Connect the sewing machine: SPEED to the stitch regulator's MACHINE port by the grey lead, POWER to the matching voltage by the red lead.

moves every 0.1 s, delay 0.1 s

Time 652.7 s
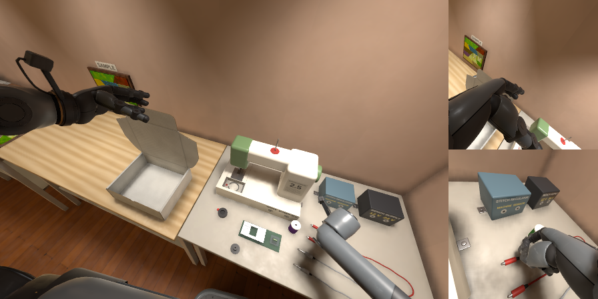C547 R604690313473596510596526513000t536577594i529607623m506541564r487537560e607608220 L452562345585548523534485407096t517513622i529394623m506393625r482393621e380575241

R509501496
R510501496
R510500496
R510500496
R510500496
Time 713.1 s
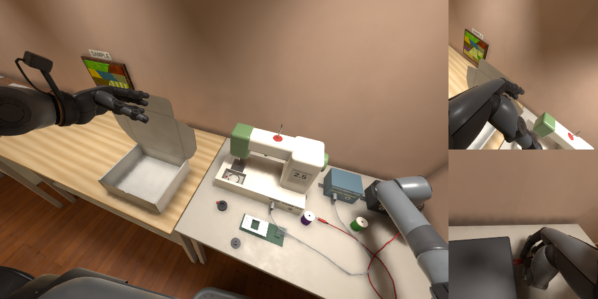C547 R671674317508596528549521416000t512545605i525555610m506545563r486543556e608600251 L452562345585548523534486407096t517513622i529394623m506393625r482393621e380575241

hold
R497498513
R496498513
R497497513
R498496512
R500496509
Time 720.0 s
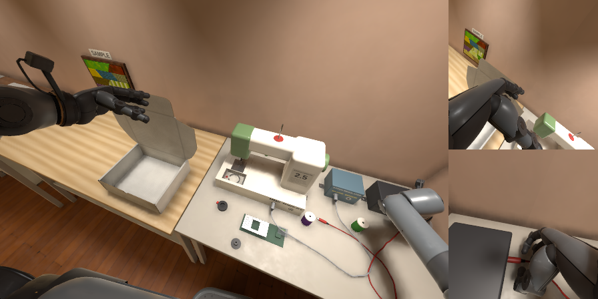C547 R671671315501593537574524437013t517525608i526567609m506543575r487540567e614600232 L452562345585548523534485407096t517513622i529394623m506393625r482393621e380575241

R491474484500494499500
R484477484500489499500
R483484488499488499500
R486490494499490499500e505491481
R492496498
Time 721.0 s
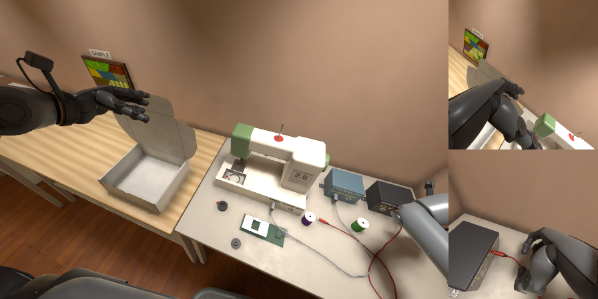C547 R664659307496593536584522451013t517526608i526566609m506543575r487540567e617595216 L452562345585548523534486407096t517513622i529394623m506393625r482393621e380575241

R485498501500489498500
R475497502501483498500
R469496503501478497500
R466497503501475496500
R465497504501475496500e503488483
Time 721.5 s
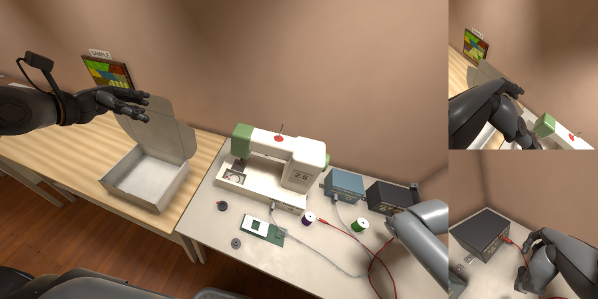C547 R650657308489593534597518483013t517526608i526566609m506543575r487540567e617593208 L452562345585548523534486407096t517513622i529394623m506393625r482393621e380575241

R465498504501475497500e504487486
R465501504501475497500e503489488
R466504504501475497500
R466506504502475498500
R465509504502475498500
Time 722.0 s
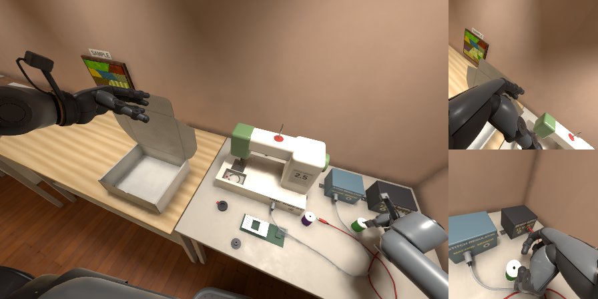C547 R630658310480594528595512529013t517526608i526566609m506543575r487540567e619587201 L452562345585548523534485407096t517513622i529394623m506393625r482393621e380575241

R465512503503476498500
R466513504503476498500e500498499
R466515505503476498500e501500503
R471518507502481498500
R478521508502487499500
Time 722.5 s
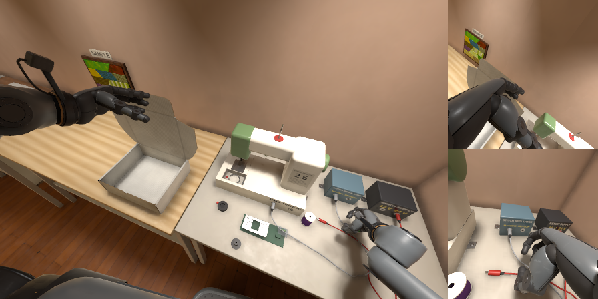C547 R612666313473594522574506567013t517526608i526566609m506543575r487540567e618589202 L452562345585548523534486407096t517513622i529394623m506393625r482393621e380575241

R487519508501493500500
R493515506
R498508503500500500500
hold
R500500500
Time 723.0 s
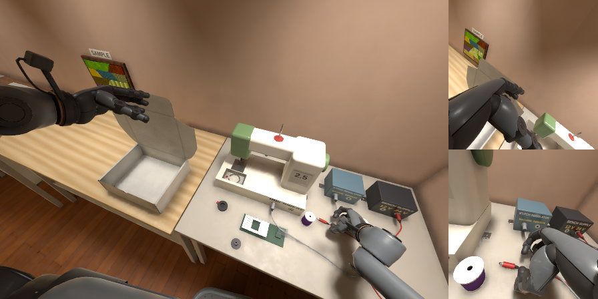C547 R608673315472594521570505572013t517526608i526566609m506543575r487540567e616594204 L452562345585548523534486407096t517513622i529394623m506393625r482393621e380575241

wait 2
R498504501500501500500
R494508503500502500500
R492512505500503500500
R491514506500503500500
R493515505500502500500
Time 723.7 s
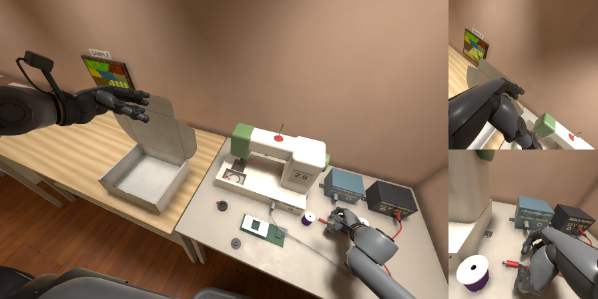C547 R605677317472594522572505569013t517526608i526566609m506543575r487540567e612600206 L452562345585548523534486407096t517513622i529394623m506393625r482393621e380575241

R496513502500501500500
R499510500500501500500
R500506500
R500503500
hold
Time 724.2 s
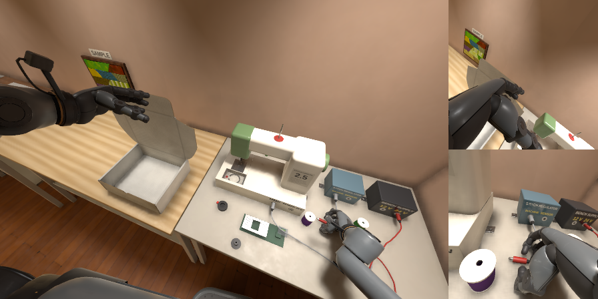C547 R604682318473594522573505568012t517526607i526566609m506543575r487540567e609603207 L452562345585548523534486407096t517513622i529394623m506393625r482393621e380575241

hold
Rt500501500i500497500
Rt500503500i500495500
R500501500t500504501
Ri500495500
Rt500503500i500495500
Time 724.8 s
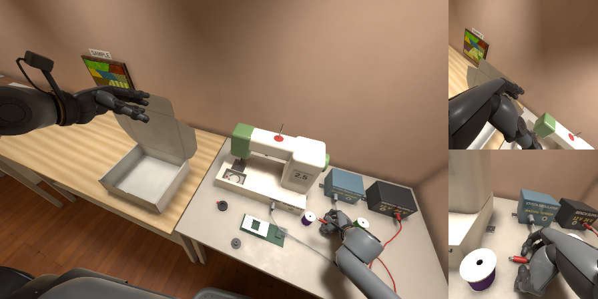C547 R604682318473594522573505568008t518528607i525562609m506543575r487540567e609603207 L452562345585548523534486407096t517513622i529394623m506393625r482393621e380575241

Ri500495500
Rt500503500i500495500
Ri499495500
Rt500503501i500497500
Rt500501499i500498498
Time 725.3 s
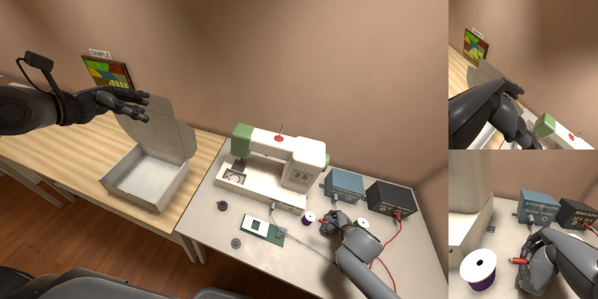C547 R604682318473594522573505568001t518531607i525555609m506543575r487540567e609603207 L452562345585548523534486407096t517513622i529394623m506393625r482393621e380575241

Rt500507497i499493495m500500497r500500497
Rt501513494i499488492
Rt501514494i499488492m500500497r500500497
Rt502515494i499487492m500500497r500500497
Rm500500497r500500497
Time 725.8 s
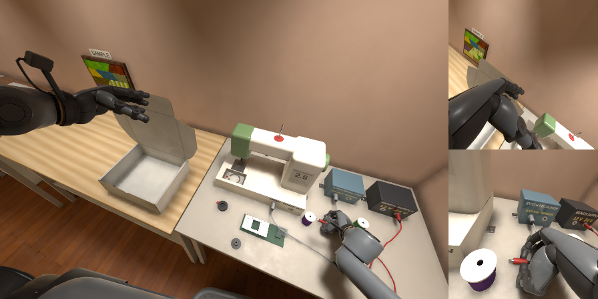C547 R604682318473594522573505568000t517533606i525554608m506544572r487540564e609603207 L452562345585548523534486407096t517513622i529394623m506393625r482393621e380575241

Rm500500497r500500497
Rm500500497r500500497
hold
R501500500m500500497r500501497
R501495500e505495500
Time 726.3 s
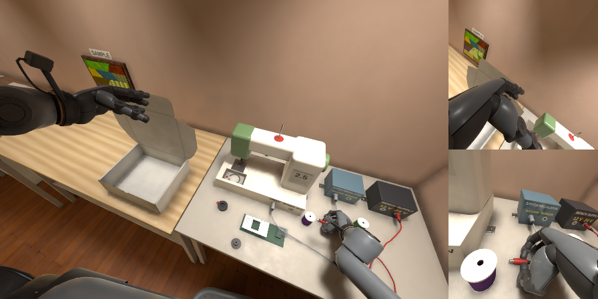C547 R604682318473594522573505568000t516533607i525553608m506544567r487540559e609603207 L452562345585548523534486407096t517513622i529394623m506393625r482393621e380575241

R500487499m500500497e508491498
R499473499500501501500t504510496i499490495m500501498r500501499e511486495
R497463496499504502500t504506498i500494497m500501498r500501499e512482493
R490465488496512505500r500501499e506488490
R483474481494520509500t503507497e497499488
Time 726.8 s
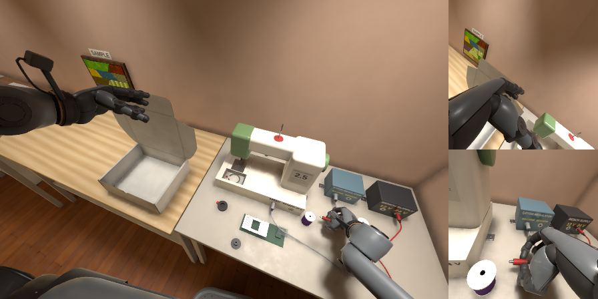C547 R603669316472593523577508564000t517533607i525554609m506545564r487542557e613597204 L452562345585548523534486407096t517513622i529394623m506393625r482393621e380575241

R480485478493524511500t502509496i499492495e490507489
R479491478493524511500t502511495i499490494
R479495479493524511500t503512494i499489493
R479498480493525511500t503513493i499488492
R477498484494525512500t504515492i499487491
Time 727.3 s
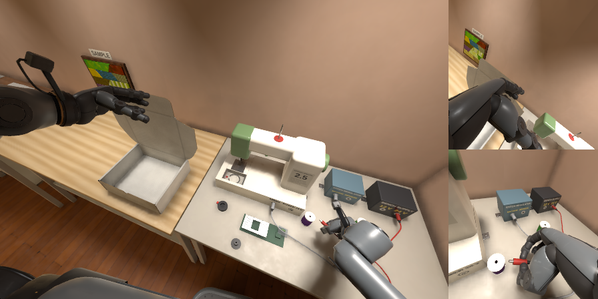C547 R592662305464590526592530524000t516533607i525553609m506545563r486543556e605603199 L452562345585548523534486407096t517513622i529394623m506393625r482393621e380575241

R475499488495524513500e478519500
R473501493497524513500e476519502
R472501497498525513500t504513494i499488493e472521503
R471502501500524513500t504511495i499490494e469521505
R469503505501524512500t504507497i500494496e467520506
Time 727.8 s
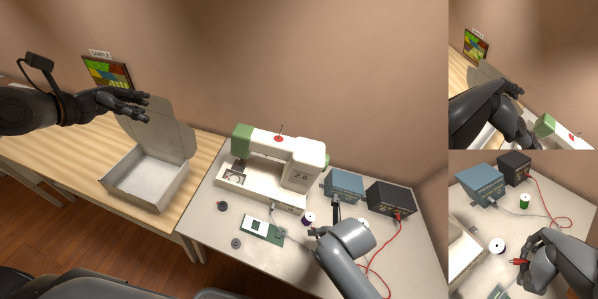C547 R577662301458582539583552479000t516533607i525553609m506545563r486543556e591614199 L452562345585548523534486407096t517513622i529394623m506393625r482393621e380575241

R468505506501524512500t503506497e465518506
R469505507501523513500
R474506507502520511500e461513503
R480508506501516509500e459511502
R488511506501510505500e466507503
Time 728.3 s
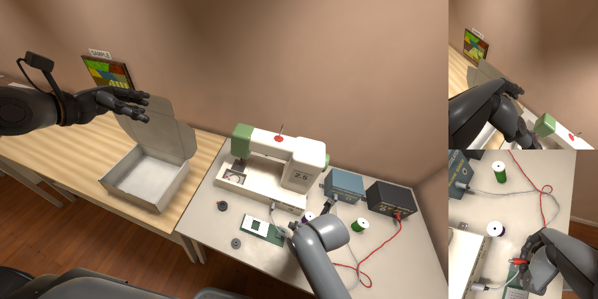C547 R562664305462572558555568451000t517533607i525554609m506545563r486543556e570622202 L452562345585548523534485407096t517513622i529394623m506393625r482393621e380575241

R496513506500505502500e482504503
R500509504e494501502
hold
hold
hold
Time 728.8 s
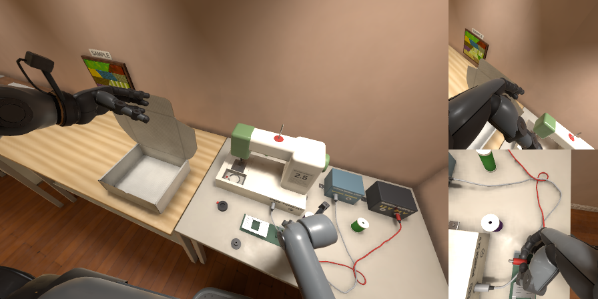C547 R560668307464571561549570448000t517533607i525554609m506545563r486543556e565623203 L452562345585548523534486407096t517513622i529394623m506393625r482393621e380575240

hold
hold
hold
R502502503499499500500
R504504508497499501500
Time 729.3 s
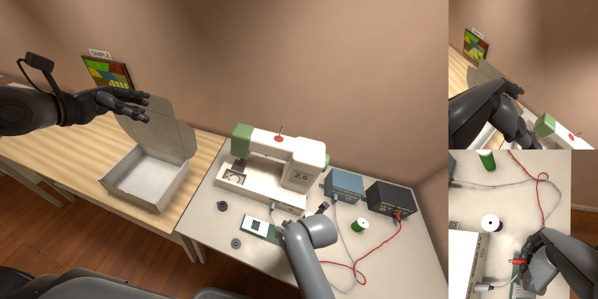C547 R560669308464571560549570448000t517533607i525554609m506545563r486543556e566623204 L452562345585548523534486407096t517513622i529394623m506393625r482393621e380575241

R506506513495499501500
R507508516493498501500
R508508517492498501500
R508508517492498501500
R507507514494499501500
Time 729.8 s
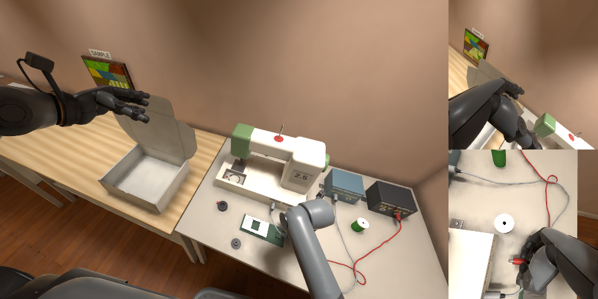C547 R564673316460577550550564441000t517533607i525554609m506545563r486543556e568625218 L452562345585548523534486407096t517513622i529394623m506393625r482393621e380575240

R505505512496499501500
R504503509e509500513
R503501506e512499508
R503499505
R502499504t503507496i499494497
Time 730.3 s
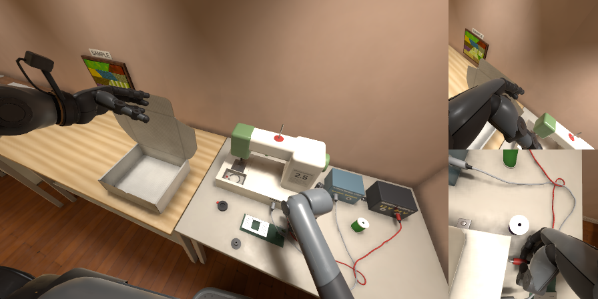C547 R566674320459579546550562439000t517533607i525554609m506545563r486543556e572625224 L452562345585548523534485407096t517513622i529394623m506393625r482393621e380575241

R501500504
R501500503
R501500502
hold
R501500501t503509496i499493496
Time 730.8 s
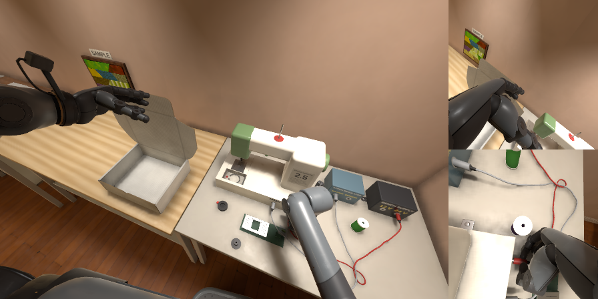C547 R566674322459578547550562439000t517533607i525554609m506545563r486543556e572625226 L452562345585548523534486407096t517513622i529394623m506393625r482393621e380575241

Rt503510495i499491495
Rt504512495i499490494
Rt504513494i499489493
Rt505517491i499485490
R501500502t506523486i499480485
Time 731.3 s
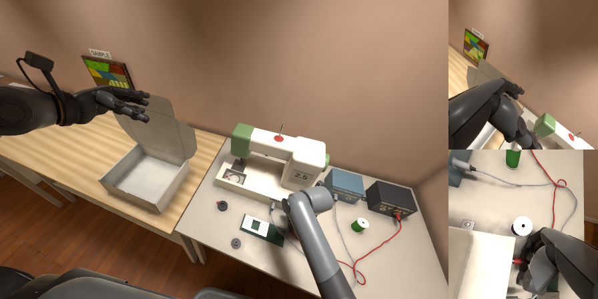C547 R567674322459578547550562439000t517533607i525554609m506545563r486543556e572625226 L452562345585548523534486407096t517513622i529394623m506393625r482393621e380575241

R501500503499500500500t506524486i498479484
R501499504498502500500t506525485i498478483
R500499505497504501500
R500498506496505501500
R500498507496505501500
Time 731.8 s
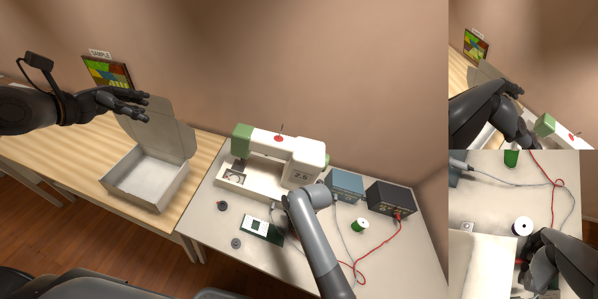C547 R567674323461580545546559434000t515536607i525554609m506545563r486543556e571625229 L452562345585548523534486407096t517513622i529394623m506393625r482393621e380575241

R500498507497504501500
R501498508498503501500
R501498508498503501500
R501497508
R501498508
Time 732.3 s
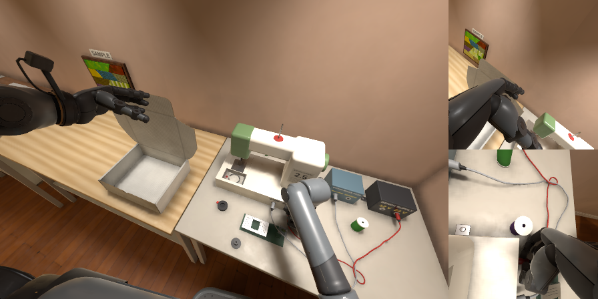C547 R567674324462582543541557428000t514537606i525554609m506545563r486543556e569625233 L452562345585548523534486407096t517513622i529394623m506393625r482393621e380575241

hold
R502499507t511522486
hold
hold
R501500503503497499500t509517490i499481487
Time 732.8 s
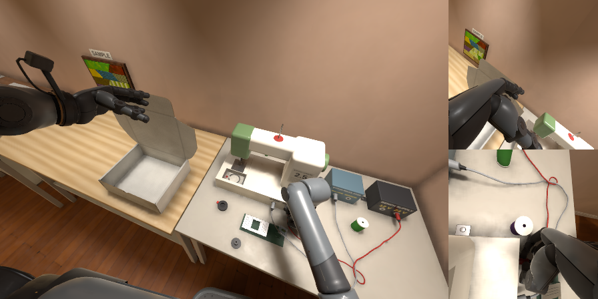C547 R567674324462582543541557428000t513537606i525554609m506545563r486543556e569625234 L452562345585548523534486407096t517513622i529394623m506393625r482393621e380575241

R501501500505494498500t503506497i499493496
R500501499t500499500i500501500
hold
R497501497500503500500t500499500i500501500
R495500493499508500500t500498500i500502500
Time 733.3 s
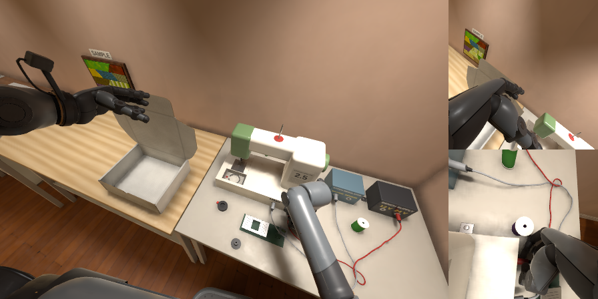C547 R567674323462580546544559432000t513535607i525556610m506545563r486543556e569625229 L452562345585548523534486407096t517513622i529394623m506393625r482393621e380575241

R494499492499509500500t501495500i501506500m500500502r500499502
R495499494500507500500t502495500i500506499m500500506r500499505
R498500496t503497501r500499505
R500500498t502500501i500501500m500500506r500499506
Ri500499500m500500505r500499505
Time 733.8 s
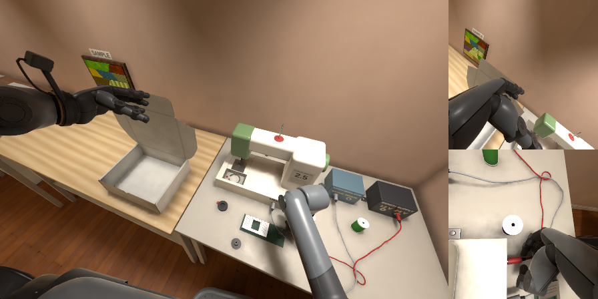C547 R565674320467581549537559428007t516530607i525562609m506544569r487541562e566626227 L452562345585548523534486407096t517513622i529394623m506393625r482393621e380575241

Rt501501500m500499505r500499504
Rt501503500i500497500r500500503
Rt501505500i500495500m500500502
Ri499495500r500500501
Rt500503500i499495500
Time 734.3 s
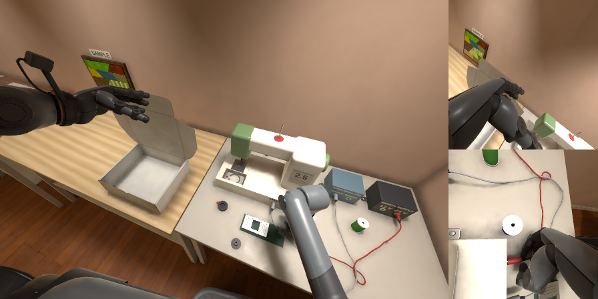C547 R565674320467581549537559428000t517534608i525558609m506544575r487540567e566626227 L452562345585548523534486407096t517513622i529394623m506393625r482393621e380575241

Rt500503500i500500499
Rt500499500i500498499
Rt501508495i499490494m500500498r500500498
Rt503517490i499482489m500500497r500500497
Rt504520488i499480486m500500497r500500497
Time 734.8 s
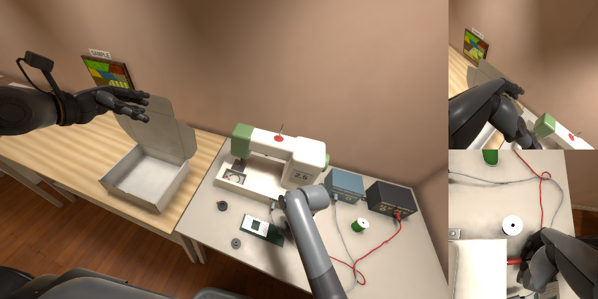C547 R565674320467581549537559428000t516538606i525554608m506544573r487540565e566626227 L452562345585548523534486407096t517513622i529394623m506393625r482393621e380575241

Rt504517491i499483488m500500497r500500497
Ri499482488m500500497r500500497e503499502
R499498502499501501500t505519489i498480485m500500497r500500497
R499498503499502501500t506521487i498478483m500500497r500500497
R499498505499502501500i498477482m500500497r500500497
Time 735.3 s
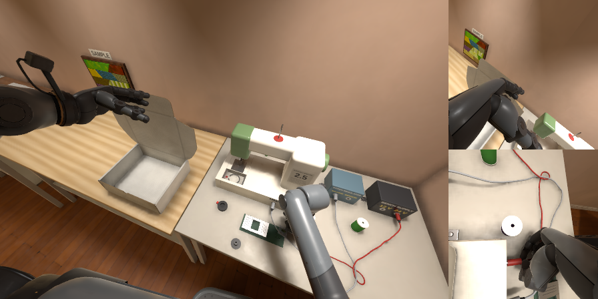C547 R565674320467581548535558426000t515541606i525554609m506544568r487540561e566626228 L452562345585548523534486407096t517513622i529394623m506393625r482393621e380575241

R500498506498502500500m500500497
R500497507499502500500t507520487i498476481m500500497r500501498
R501497508
R501497509
R502497510t508519487i498475480m500501498r500501499
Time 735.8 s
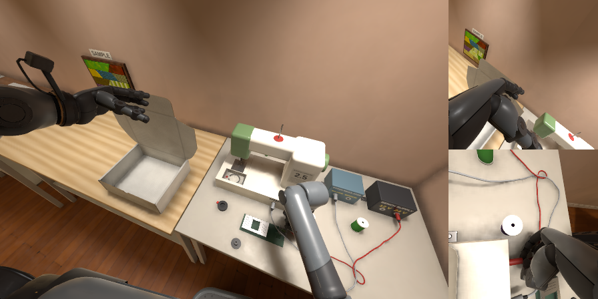C547 R565674321468582547532556423000t513543605i525554610m506544565r487541558e566626231 L452562345585548523534486407096t517513622i529394623m506393625r482393621e380575241

R502497510
R502496510
R501495510
R500495508
R500496508
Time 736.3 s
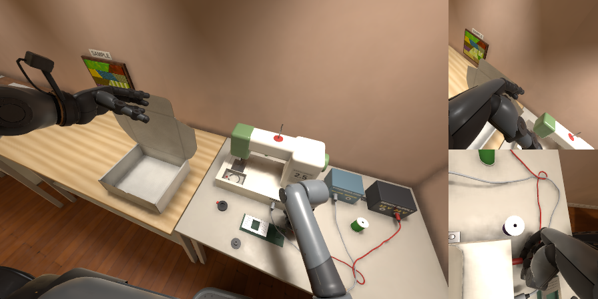C547 R565674322468583546532556423000t513544605i525554610m506545563r487542557e566625232 L452562345585548523534486407096t517513622i529394623m506393625r482393621e380575241

R500498508
hold
hold
R500499505502498499500
R499499503503497499500
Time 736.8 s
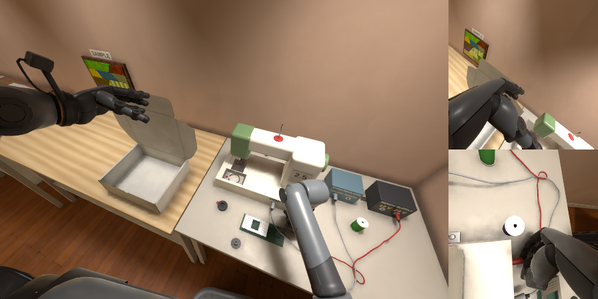C547 R566674322468582547532556424000t513544605i525554610m506545563r487542557e566626231 L452562345585548523534486407096t517513622i529394623m506393625r482393621e380575241

R499499501
R499500499502498499500
hold
R498499500
hold
hold
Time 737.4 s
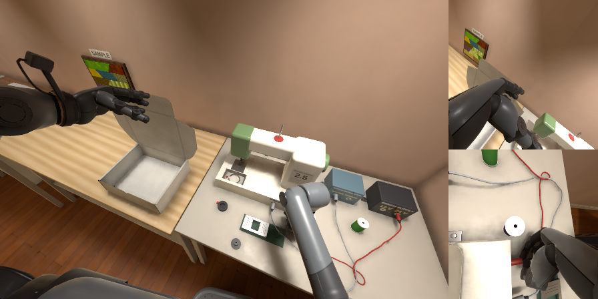C547 R566674321468582548535557426000t514543606i524554610m506545563r487542557e566626229 L452562345585548523534486407096t517513622i529394623m506393625r482393621e380575240

R498499500502496499500t507517489i498477482m500500501
R498499500505494498500t505505497i499490491m500499505r500499504
R498499500507492497500t503490501i501506497m500497508r500497507
R499499500508489497500t502484502i501512499m500500507r500497507
R500500500509488496500t502483502i501513499m500500506r500500506e513498484
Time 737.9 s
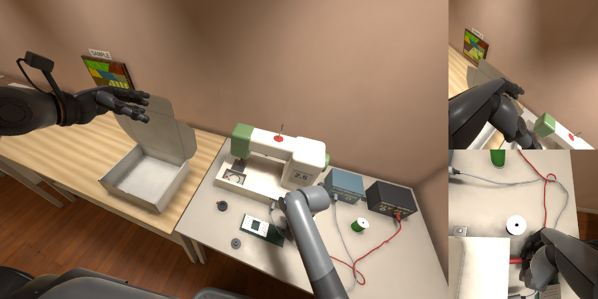C547 R565674321464578551545562436000t516535607i525559608m506543570r487539563e569625225 L452562345585548523534486407096t517513622i529394623m506393625r482393621e380575241

R501501498509489496500t502489501m500501505
R503497497t501497500i500503500r500501502
R505492494502498500500i500500501
R509485488
R512479481500499500500t500501500i500499500
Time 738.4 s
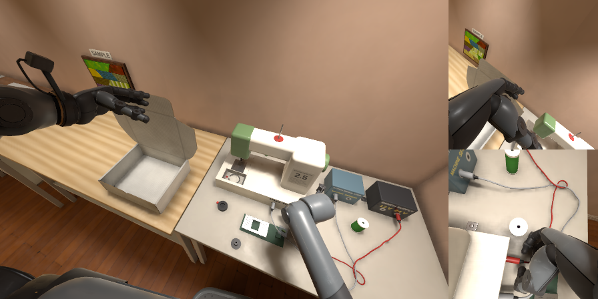C547 R568670318461575554553566447013t517526608i526567609m506544575r487540567e573624217 L452562345585548523534485407096t517513622i529394623m506393625r482393621e380575240

R516474473499494500500
R520471467500487500500e519491471
R521470465500482500500e524487468
R521471466500480500500
R518474471500482500500
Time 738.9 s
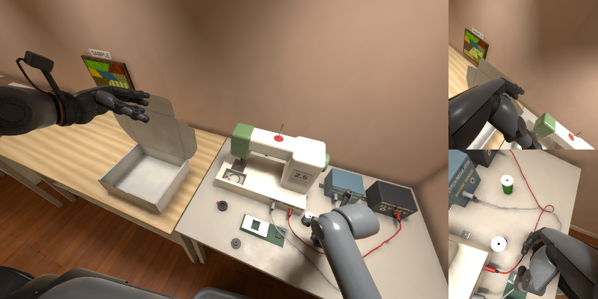C547 R577655301450575543565566461012t517526608i526567609m506544575r487540567e582619202 L452562345585548523534486407096t517513622i529394623m506393625r482393621e380575241

R514479477499485500500
R510485483499489500500
R508490489500492500500
R505495494
hold
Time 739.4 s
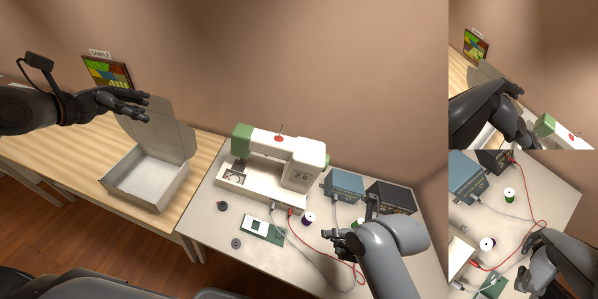C547 R582647292442575533571566474012t517526608i526567609m506544575r487540567e586614195 L452562345585548523534486407096t517513622i529394623m506393625r482393621e380575241

hold
hold
hold
hold
hold
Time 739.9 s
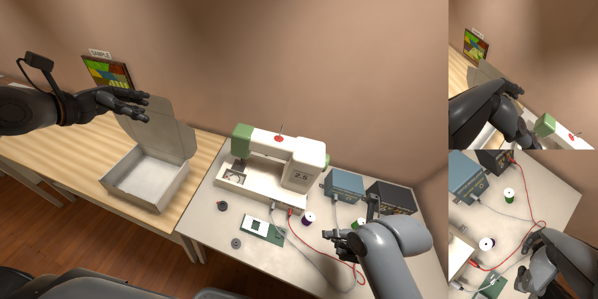C547 R582647292443575533571566473012t517526608i526567609m506544575r487540567e586614195 L452562345585548523534486407096t517513622i529394623m506393625r482393621e380575241

hold
hold
hold
hold
hold
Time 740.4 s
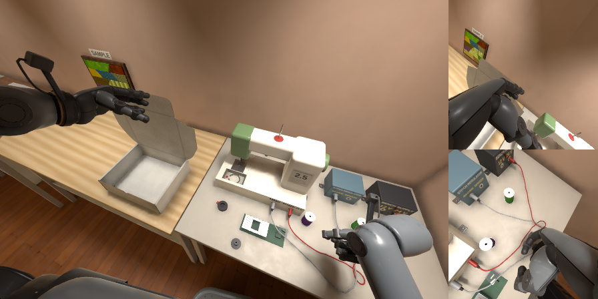C547 R582647292443575533571566473012t517526608i526567609m506544575r487540567e586614195 L452562345585548523534486407096t517513622i529394623m506393625r482393621e380575241

done
